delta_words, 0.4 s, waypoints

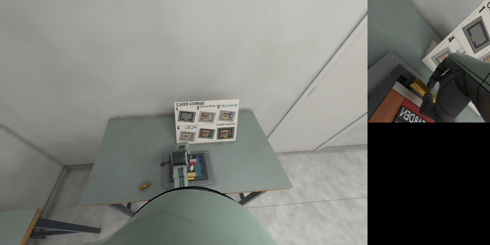R -1 829 415, 18 98 2, -5 -1 100, 3, tips 23 39 129, 25 69 131, 8 53 77, -13 51 67. Base. Head 10 50. Camera 877, 0 77 64, 100 0 0

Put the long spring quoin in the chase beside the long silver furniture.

R down 3 near 1 tipleft 1 close 3t501509496i501491495m500500500r500500500 B500500500
